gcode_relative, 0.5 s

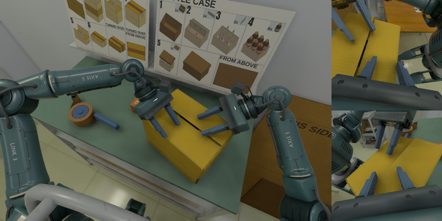R 460 -57 216, -42 74 -53, 88 48 -2, 50. L 409 38 210, -24 -67 -71, -94 34 0, 50. Base. Camera 167 -62 679, 52 24 -82, 41 -91 -1

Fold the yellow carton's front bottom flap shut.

T1 G91 G1 X-5.2 Y7.7 Z-2.8 A1.6 B0.2 C8.9 S50.3
T2 G91 G1 X13.7 Y69.9 Z37.2 A5.1 B-0.8 C1.4 S50.1
